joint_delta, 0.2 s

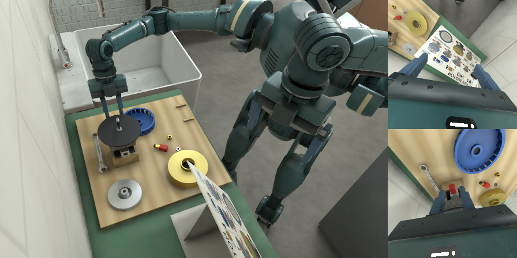R joints 59 65 -51 86 91 -86 -47, 504 -378 131, 15 31 -94, -90 44 0, 34. L joints 139 22 -118 74 -46 98 -136, 471 134 413, 0 0 -100, 0 100 0, 110. Torso joints 433. Base. Camera 866 233 839, -52 -40 -75, -66 74 6

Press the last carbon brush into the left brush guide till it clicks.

R484553513607494527669500 L501500500501500500500500
